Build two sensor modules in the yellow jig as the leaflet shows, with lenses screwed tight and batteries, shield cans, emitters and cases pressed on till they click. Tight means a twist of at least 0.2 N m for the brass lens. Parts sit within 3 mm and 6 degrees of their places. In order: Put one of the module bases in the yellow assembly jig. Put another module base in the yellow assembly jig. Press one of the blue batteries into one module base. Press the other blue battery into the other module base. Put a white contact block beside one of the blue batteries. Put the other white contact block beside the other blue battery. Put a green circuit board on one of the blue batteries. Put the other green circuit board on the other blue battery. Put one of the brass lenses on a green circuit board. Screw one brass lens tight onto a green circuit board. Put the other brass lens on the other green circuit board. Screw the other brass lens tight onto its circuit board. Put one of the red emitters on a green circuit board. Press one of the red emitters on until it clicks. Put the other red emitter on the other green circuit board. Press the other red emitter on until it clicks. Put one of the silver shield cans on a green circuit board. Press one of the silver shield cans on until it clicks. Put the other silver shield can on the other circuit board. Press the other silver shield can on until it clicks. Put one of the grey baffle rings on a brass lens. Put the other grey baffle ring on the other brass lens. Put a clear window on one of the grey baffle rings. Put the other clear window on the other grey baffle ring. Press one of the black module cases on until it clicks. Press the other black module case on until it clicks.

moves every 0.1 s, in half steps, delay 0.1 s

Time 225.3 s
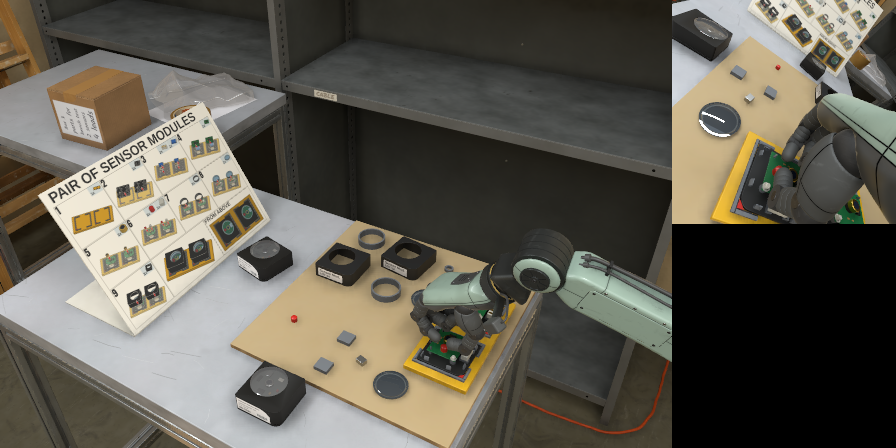C535 R536692438498600501424498565000t522542629i524571631m508552589r487548579e639652385

Rt500503500i500495500
Rt500503500i500495500
Rt500504500i500495500
Rt500504500
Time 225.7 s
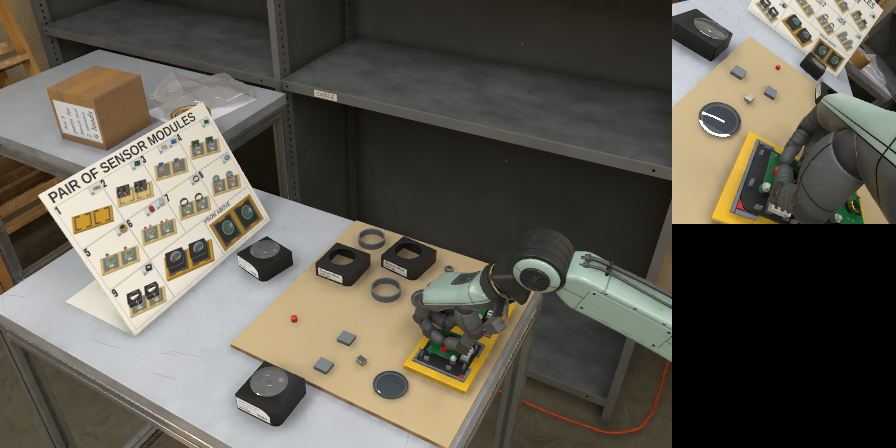C535 R536692438498600501424498565000t522546629i525565631m508552589r487548579e639652385

Rt500501500i500499500
Rt501506496i501492495m500500499r500500499
Rt501503498i501495497m500499496r500500496
Rt501502499i501497499
R500502500t500502499m500500496r500500496
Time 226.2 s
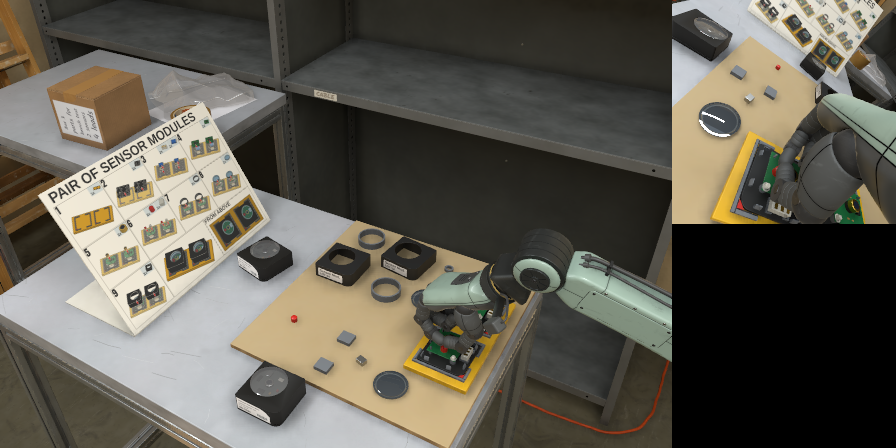C535 R536692438498600501424498565000t522548628i525562631m508552587r487548577e639652385

R500506500m500500497r500501497
R500510500t500501499i500498499m500501497
R500512500r500501499
R502514500i500499499
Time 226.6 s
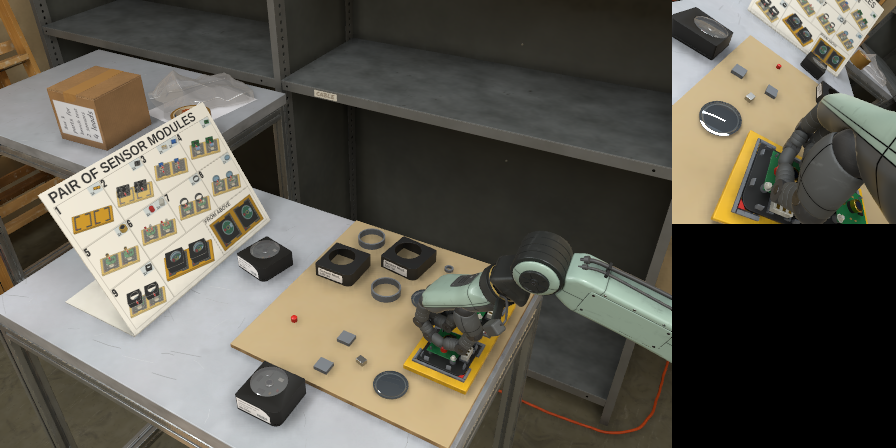C535 R536693438498600501424498565000t522547628i526562630m508552583r486549573e639651385

R502516500t502511494i502490494
R502518500t504521488i504481487m500500499r500500499
Rt505527483i505476483m500501497r500501497
Rm500500496
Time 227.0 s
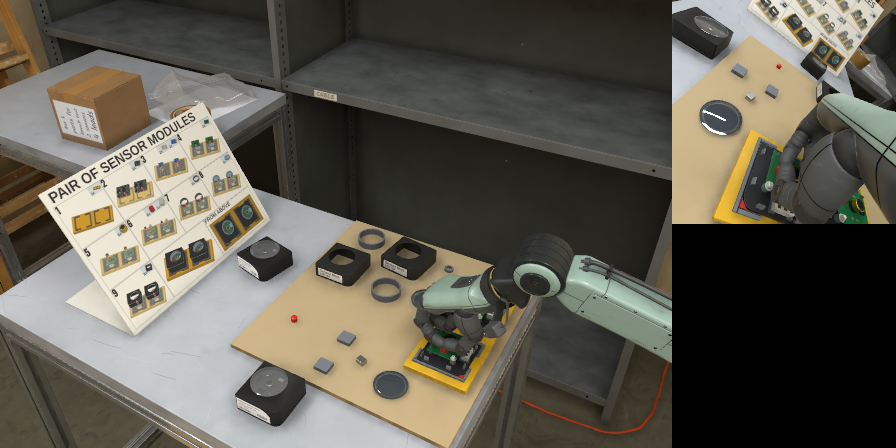C535 R536693438498600501424497565000t522548627i526561629m508553582r486550573e640651384

R502508500r500501497
R502502500m500501497r500501497
R500496500
R500490500i505477483m500501498
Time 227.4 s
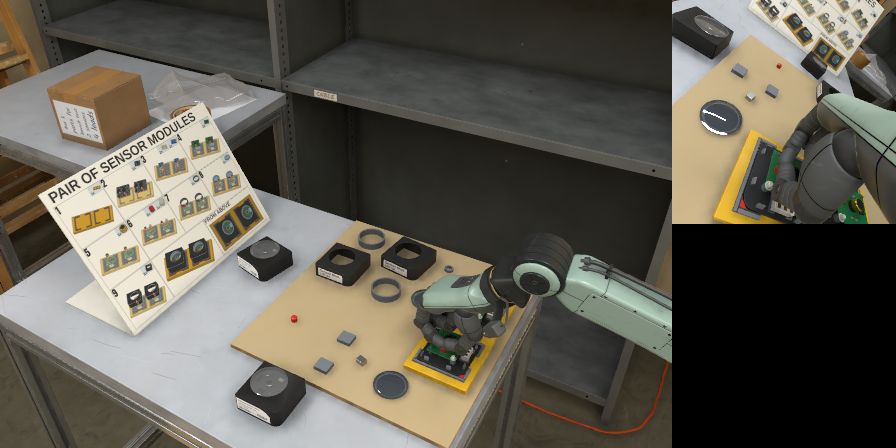C535 R536693438498600501424498565000t522549628i526561629m508554577r486551568e640652384

R500486500t504521487i504481487
R502488500t504520488i504483488m500500501r500500501
hold
Rt504520487
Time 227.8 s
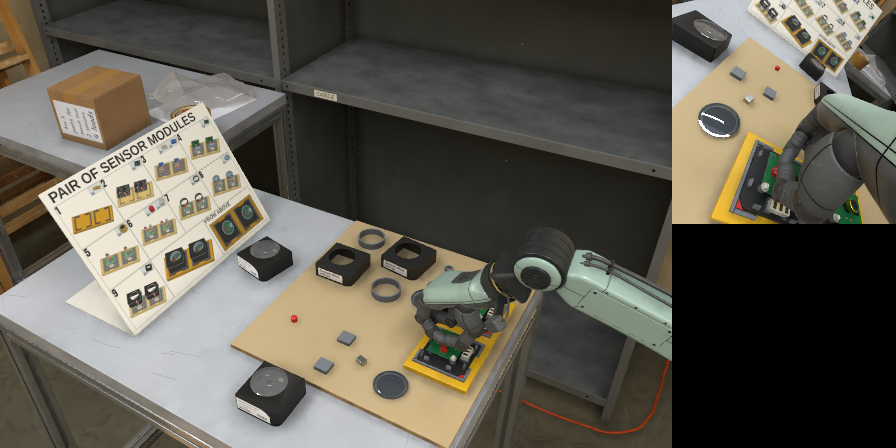C535 R537691438498600501424498565000t521549628i525561630m508554577r486551568e639652385

Rt504521487i504482487m500499501r500500501
hold
Rt504520487i504483487
Rt503516489i503486490m500501497r500501497
Rt503513491i503489492
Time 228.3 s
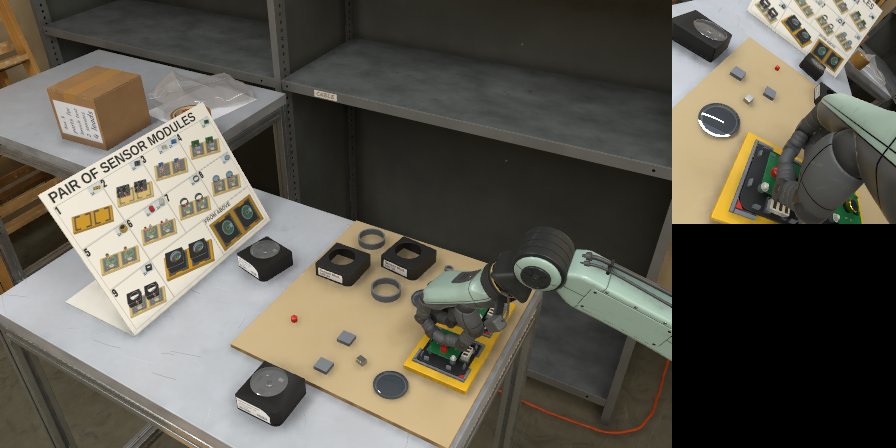C535 R537691438498600501424498565000t521549628i526561630m509553578r486551569e639652385

Rt502510492i502491493m500501497
Rt502508494i502494495m500501497r500501497
R498498500t501505496i502496497
R497494503t501500497i501502499m500499502r500499501
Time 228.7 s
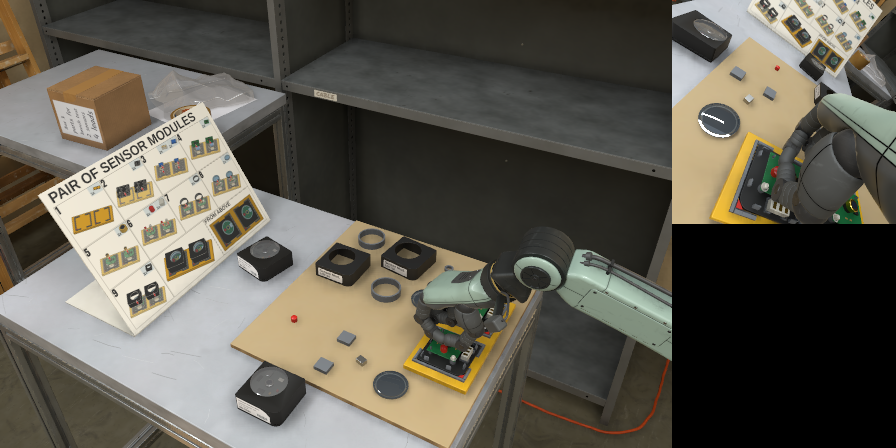C535 R536691438498600501424498565000t522549627i527561629m509555573r486553565e639652385

R489490505t500491500i499510501m499500508r500496507
R468492514500498500500t500486502i498517503m500496512r500495511
R444496524i498514503m500499512r500498511
R422500535t500494501i498507501m500499509r500500508
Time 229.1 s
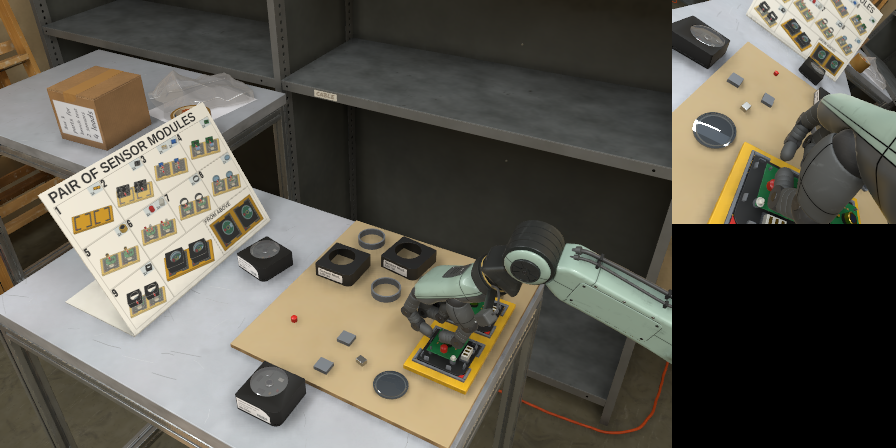C535 R532689440498600501423498564006t522538628i526574630m508552583r487548574e636652386

R409500541t500499500i498501500
R405498542502498501500t500501500i499499500
R405498542i499498500
R405498542t500501501i500498500
